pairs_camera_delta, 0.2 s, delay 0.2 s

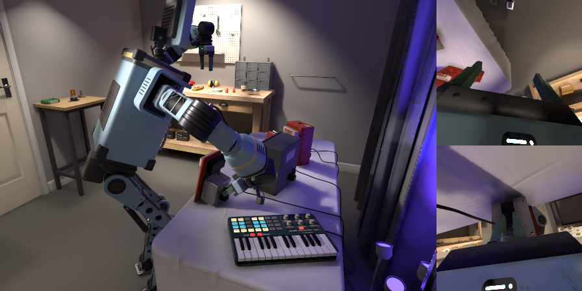R 36 182 1028, -60 47 65, -59 28 -75, 15. L -68 -445 1501, -1 94 35, -45 -32 84, 110. Base. Camera 597, 1 -93 -36

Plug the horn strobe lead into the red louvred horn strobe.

R: position x=-1 y=+1 z=+2 rotation rx=-1.2 ry=+0.5 rz=-1.3 grip=-15 | L: position x=+1 y=+0 z=+0
